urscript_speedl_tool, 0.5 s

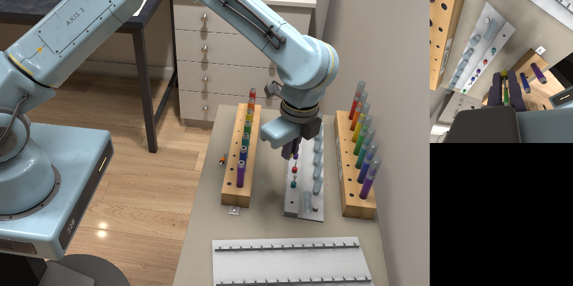R 156 547 591, 0 100 0, -78 0 -63, 10. Camera 684, 0 67 74, 100 -1 0

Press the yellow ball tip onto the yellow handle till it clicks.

speedl(in_tool([-0.216, -0.061, -0.039, 0.00, 0.02, 0.00]), a=5)
rq_move(254)
